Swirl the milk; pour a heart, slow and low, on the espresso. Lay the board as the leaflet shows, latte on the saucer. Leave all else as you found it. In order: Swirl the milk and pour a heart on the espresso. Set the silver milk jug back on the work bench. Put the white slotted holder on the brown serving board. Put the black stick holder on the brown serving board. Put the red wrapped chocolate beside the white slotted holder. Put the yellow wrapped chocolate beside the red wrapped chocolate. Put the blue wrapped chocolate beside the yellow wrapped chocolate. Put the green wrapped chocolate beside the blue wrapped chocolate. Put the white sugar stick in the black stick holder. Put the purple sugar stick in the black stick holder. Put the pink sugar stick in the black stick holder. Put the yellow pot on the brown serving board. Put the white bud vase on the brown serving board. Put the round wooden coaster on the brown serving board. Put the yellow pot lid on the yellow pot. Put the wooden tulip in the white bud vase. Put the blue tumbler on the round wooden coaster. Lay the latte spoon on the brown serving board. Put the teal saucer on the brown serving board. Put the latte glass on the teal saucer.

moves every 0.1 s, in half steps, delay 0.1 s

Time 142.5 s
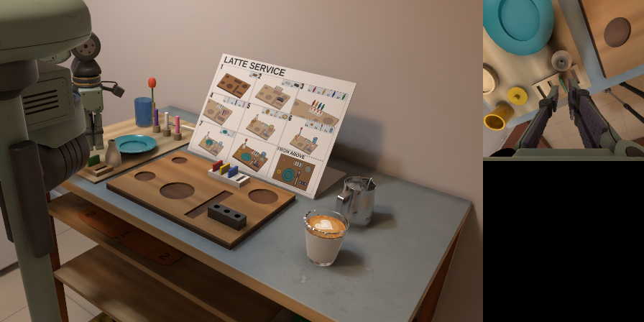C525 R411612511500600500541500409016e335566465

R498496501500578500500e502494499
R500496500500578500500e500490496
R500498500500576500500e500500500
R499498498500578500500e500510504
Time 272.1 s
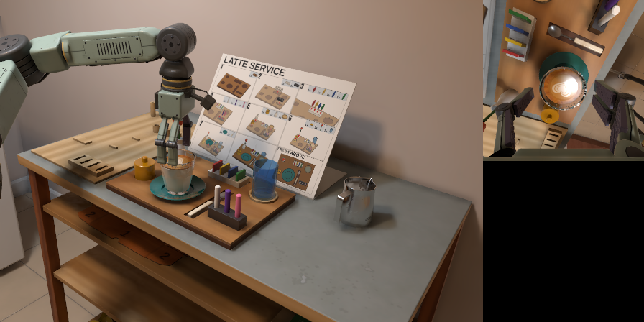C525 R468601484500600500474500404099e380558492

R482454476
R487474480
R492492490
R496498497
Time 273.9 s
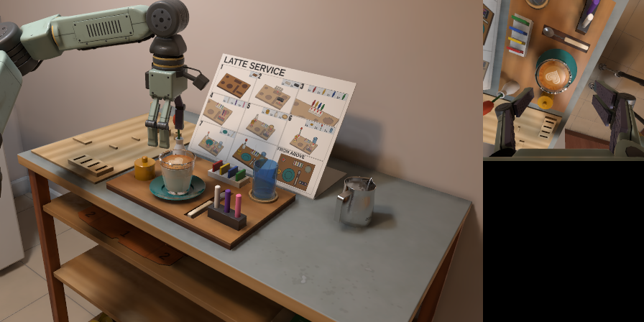C525 R465591479500600500474500404099e378553490

done
